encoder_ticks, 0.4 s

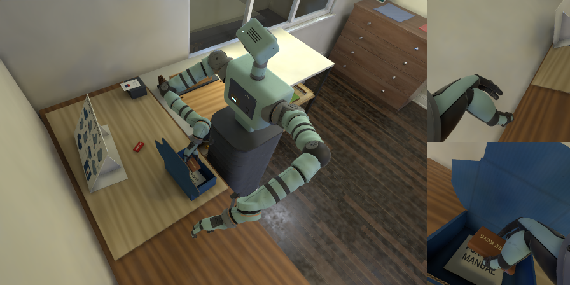R joints 60 31 -82 120 48 -97 144, 377 26 934, 2 33 -94, 100 -6 0, 31, tips 13 9 105, 13 68 105, 5 37 53. L joints -66 138 49 78 164 -21 -38, 584 398 1146, 28 -7 -96, -89 34 -29, 40, tips 13 -13 105, 18 -66 105, 4 -65 105. Torso joints 332. Base. Camera 791 614 2050, -42 -45 -79, -80 59 9
2735,2406,1119,3408,2593,942,3681,31,13,9,105,13,68,105,5,37,53,1297,3615,2607,2932,3909,1809,1619,40,13,-13,105,18,-66,105,4,-65,105,332,0,0,2048

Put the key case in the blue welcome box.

2716,2302,1053,3268,2482,1074,3620,16,14,28,102,14,52,103,5,37,53,1301,3615,2604,2934,3908,1810,1622,40,13,-13,105,18,-65,105,4,-66,106,331,0,0,2048
